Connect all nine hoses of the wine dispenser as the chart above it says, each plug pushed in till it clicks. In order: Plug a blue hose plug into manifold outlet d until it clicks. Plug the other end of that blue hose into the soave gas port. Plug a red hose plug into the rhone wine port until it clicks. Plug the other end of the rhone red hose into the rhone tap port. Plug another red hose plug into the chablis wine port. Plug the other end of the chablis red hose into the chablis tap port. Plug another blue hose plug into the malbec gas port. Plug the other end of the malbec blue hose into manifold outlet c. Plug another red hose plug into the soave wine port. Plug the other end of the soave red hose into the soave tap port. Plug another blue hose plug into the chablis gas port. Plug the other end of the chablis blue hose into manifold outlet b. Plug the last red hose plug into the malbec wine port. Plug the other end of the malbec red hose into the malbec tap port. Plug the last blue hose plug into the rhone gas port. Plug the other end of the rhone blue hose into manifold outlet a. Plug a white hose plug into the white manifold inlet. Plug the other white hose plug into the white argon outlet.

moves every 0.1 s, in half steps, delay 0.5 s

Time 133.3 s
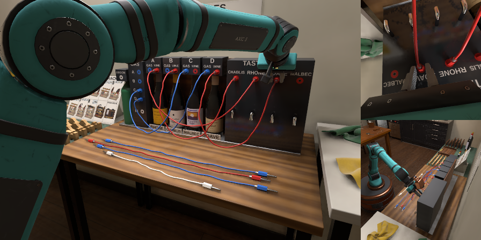C519 R584534457534563570410500544024

R435478376496522502500
R437490375496530502500
R440504385498538501500
R445516397498544501500
R454532413498548501500
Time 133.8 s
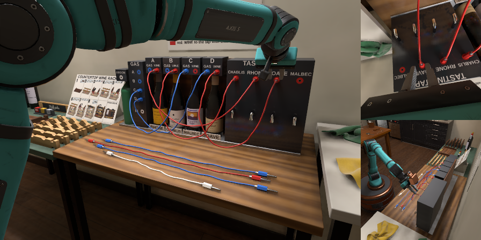C519 R577529444535563569411500545024

R461542426498548501500
R470554441499550499500
R476562452499550499500
R481572466498550499500
R486580475500548500500
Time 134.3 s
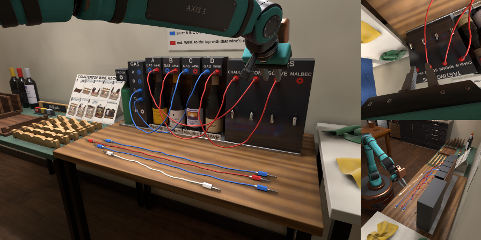C519 R565527420548564560422499562024

R491586485500548500500
R494590490500550500500
R494594493498550499500
R494594493498550499500
R494594492499550498500
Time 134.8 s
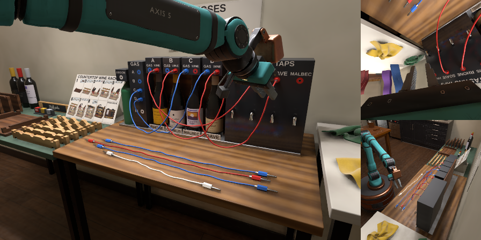C519 R559540407566565538450500587024

R495594493500550500500
R498594500500550500500
R502594506500550500500
R506594518500548500500
R512592527498548498500
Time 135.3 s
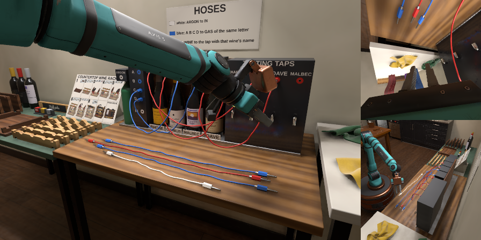C519 R558557405574565516479500598024

R517588536498546500500
R520582541498544500500
R519566539500536500500
R515548531500528500500
R508530520499518498500
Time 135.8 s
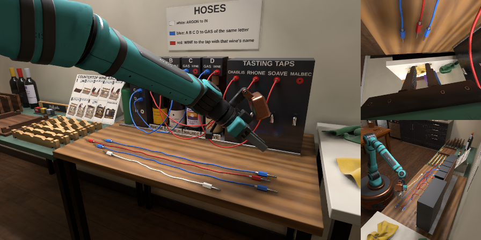C519 R558577406576565490513500599024

R503518512
R501508506500506500500
hold
hold
hold
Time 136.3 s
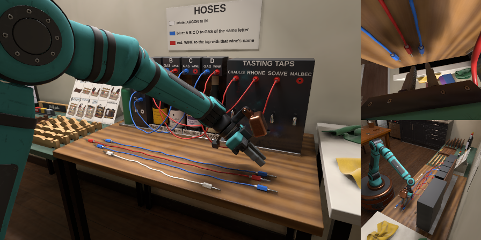C519 R562593413570565469540500592024

hold
R500512500
R500526500499500498500
R500538500
R500538500
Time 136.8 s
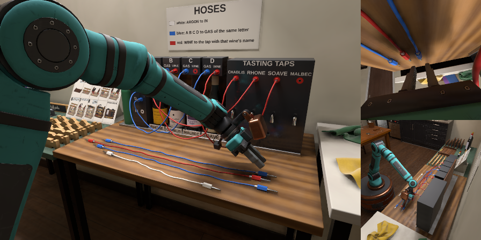C519 R563596415568565466545500589024

R500530500
R499522498
R497514499
R497506499
hold
hold
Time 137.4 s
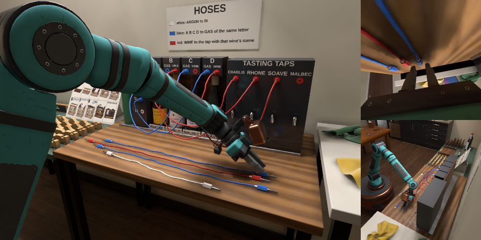C519 R563601415568564465545501589024

R497498499500500500477
hold
hold
hold
R498482496
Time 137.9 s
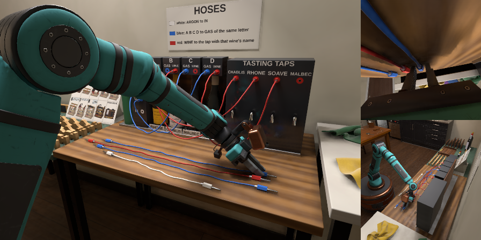C519 R563604415568564465545500589024

R498454496500498500500
R493430486498490501500
R484418472496476500500
R475422459492464502500
R468430453490456502500
R457434465486454503500
